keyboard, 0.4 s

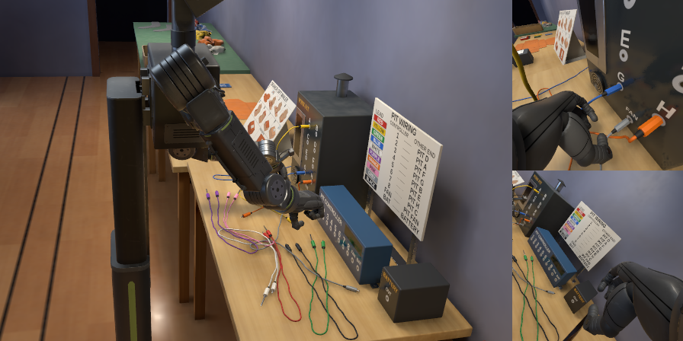R 158 649 1131, 27 94 21, 74 -34 58, 13, tips 14 22 91, 14 58 91, 6 37 62, -9 34 56, -18 33 50. L 174 908 1865, 54 84 -9, 7 -15 -99, 13, tips 15 -22 90, 14 -57 92, 5 -37 62, -8 -34 55, -18 -33 50. Base. Camera 994, 2 42 91, 100 -5 0

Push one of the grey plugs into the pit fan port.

L> d16 f41 w3 k8 q9 j1
